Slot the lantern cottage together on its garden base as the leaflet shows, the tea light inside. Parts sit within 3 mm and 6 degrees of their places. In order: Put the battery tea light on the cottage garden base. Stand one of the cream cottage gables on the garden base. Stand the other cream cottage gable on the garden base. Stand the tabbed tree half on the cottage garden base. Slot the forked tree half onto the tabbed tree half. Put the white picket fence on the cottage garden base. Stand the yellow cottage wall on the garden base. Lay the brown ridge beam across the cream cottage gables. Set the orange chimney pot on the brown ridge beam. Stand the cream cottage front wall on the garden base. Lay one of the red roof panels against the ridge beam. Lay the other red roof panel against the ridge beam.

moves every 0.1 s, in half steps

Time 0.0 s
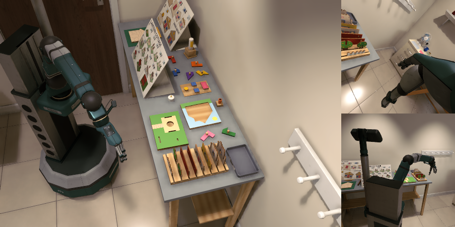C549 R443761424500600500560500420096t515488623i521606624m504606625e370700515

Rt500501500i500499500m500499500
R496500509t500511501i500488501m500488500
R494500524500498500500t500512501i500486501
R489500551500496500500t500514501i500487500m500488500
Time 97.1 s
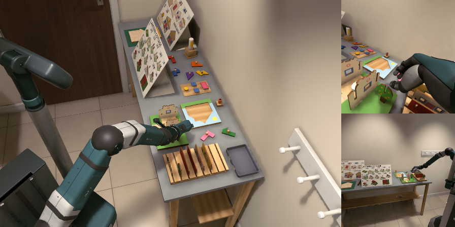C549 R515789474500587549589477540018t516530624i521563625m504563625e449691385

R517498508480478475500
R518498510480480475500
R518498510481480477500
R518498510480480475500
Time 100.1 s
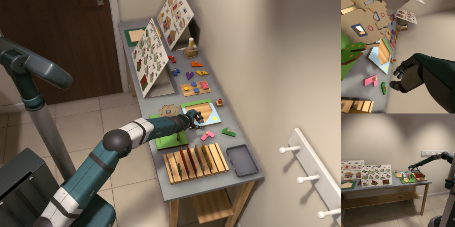C549 R536789480561579505511485598018t516530624i521563625m504563625e454704391

B478500486
B473500482
B467500478
R499500498 B462500474
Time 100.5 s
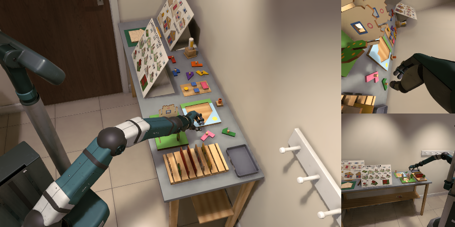C549 R536789477562579501517485597018t516530624i521563625m504563625e448704394

B457501468
B453501463
R502498499 B448501459
B444501456
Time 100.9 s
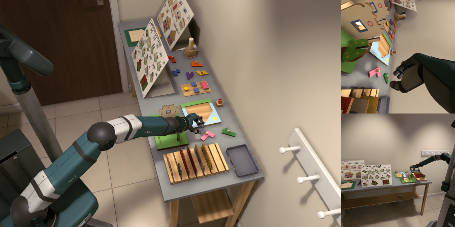C549 R535789473561579495528485595018t516530624i521563625m504563625e439704400

B440502450
R500500497 B437502446
B433503443
B431503441
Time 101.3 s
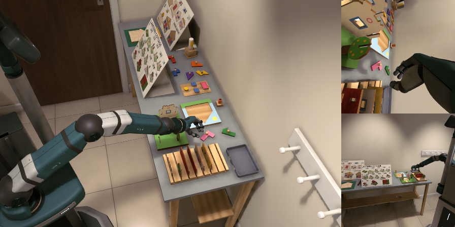C549 R534789466560579485542485589018t516530624i521563625m504563625e427704409

R500500500 B429503438
B426504436
B425504434
B424504434
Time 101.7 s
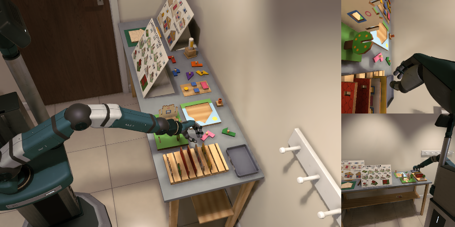C549 R531789458556579474558485580018t516530624i521563625m504563625e416704422

B422505434
B422505433
B422505434
B423505435
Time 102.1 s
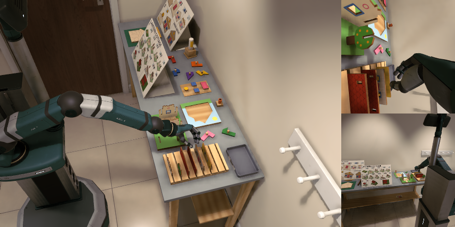C549 R526789451550579464572485568018t516530624i521563625m504563625e406704437

B423505435
B425505437
B427504439
B430504441
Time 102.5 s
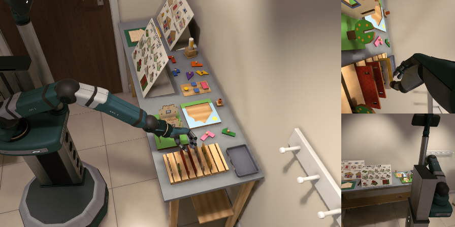C549 R521789445543579455583485553018t516530624i521563625m504563625e400704454

B432504443
B435504445
B438504448
B442503452
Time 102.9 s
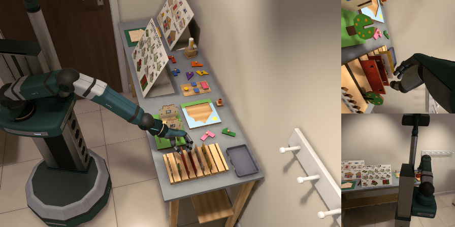C549 R515789440535579449591485539018t516530624i521563625m504563625e397704469

R500500498 B446503456
B450502459
B455502463
R500500500 B460502468
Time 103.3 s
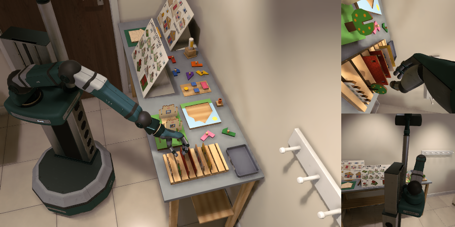C549 R510789437528579445595485527018t516530624i521563625m504563625e397704481

B465502472
B470501477
B475501483
R501500502 B481501487
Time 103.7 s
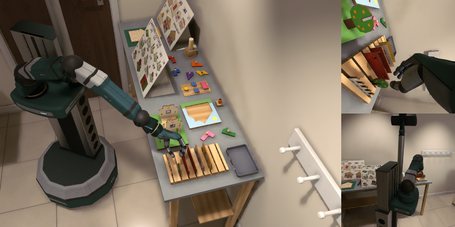C549 R507789436524579443597485519018t516530624i521563625m504563625e398704488

B486501491
B492501495
hold
hold
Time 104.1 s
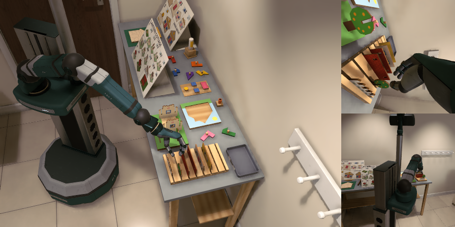C549 R507789438523579443597485518018t516530624i521563625m504563625e398704491

hold
hold
hold
hold
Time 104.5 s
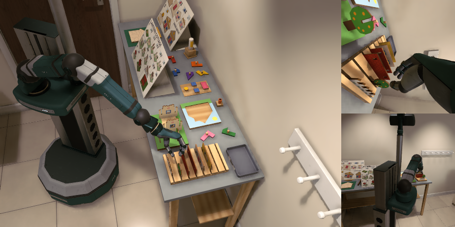C549 R507789437523579443597485518018t516530624i521563625m504563625e398704491

hold
hold
hold
R501502498496498501500t500501500i500499500 B500500500
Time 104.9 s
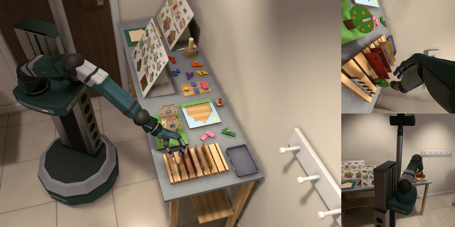C549 R506789437523579442597485518017t516530624i521563625m504563625e398704490

R503506495492496502500t500509498i499494498m500497499
R504510493487492506500t500503499i499498499m500499499
R505512490483488507500t501510497i499494498m500496499
R507516489481486508500t500499501i500501501m500500501
